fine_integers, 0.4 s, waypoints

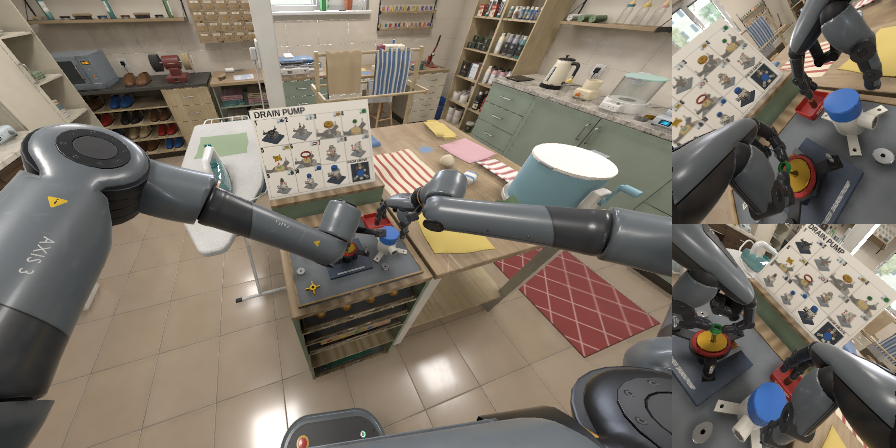R 588 -233 127, 0 1 -100, 90 44 0, 76, tips 17 1 124, 28 93 125, 6 93 125, -13 40 67. L 555 -87 106, 0 0 -100, -99 15 0, 4, tips 17 -33 107, 25 -60 108, 6 -46 63, -14 -43 56. Base. Head -6 46. Camera 131 -9 620, 70 -8 -71, -11 -99 0
58759,-23314,12701,-16553,-26668,-116,7572,1664,77,12382,2778,9291,12489,560,9306,12474,-1311,4036,6677,55503,-8715,10601,-20493,23795,-4,392,1678,-3252,10722,2519,-6036,10817,560,-4551,6329,-1357,-4289,5620,0,0,0,-1112,7944

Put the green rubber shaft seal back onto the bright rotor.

58738,-23335,12741,-16553,-26668,-115,7556,1679,87,12385,2731,9237,12479,560,9348,12473,-1330,4004,6608,55398,-8796,10295,-20499,23795,-11,0,1870,-3729,10529,2523,-5582,10620,560,-4553,6320,-1346,-4293,5612,-9,0,10,-1131,7935
